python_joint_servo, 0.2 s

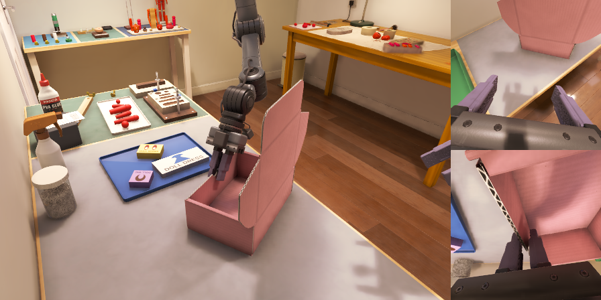R joints -23 -8 -8 100 31 -41 -4, 380 -238 76, 50 -21 -84, 40 92 0, 16. L joints 75 53 -120 82 -9 37 -149, 507 221 231, 11 -80 -59, -96 7 -27, 94. Torso joints 684. Base. Camera 1064 -110 580, -84 -13 -52, -15 99 0
right.servo_j([-0.394, -0.140, -0.131, 1.737, 0.549, -0.721, -0.072])
right.gripper.move(0.016)
left.servo_j([1.314, 0.925, -2.096, 1.427, -0.161, 0.650, -2.609])
left.gripper.move(0.094)
torso.move(0.684)
base.move(0.000, 0.000, 0.000)

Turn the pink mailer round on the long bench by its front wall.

right.servo_j([-0.393, -0.139, -0.131, 1.736, 0.550, -0.723, -0.074])
right.gripper.move(0.036)
